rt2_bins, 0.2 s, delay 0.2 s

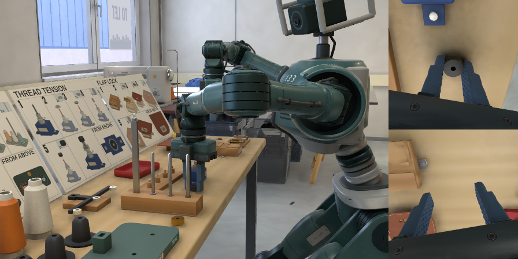R 346 -112 154, 0 0 -100, 0 100 0, 58. L 372 207 17, -1 0 -100, -92 39 1, 25. Base. Camera 233 1295 358, 12 -98 -17, -99 -12 -1

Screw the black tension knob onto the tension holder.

0 128 128 128 128 128 128 120 128 125 156 128 128 128 254 128 128 128
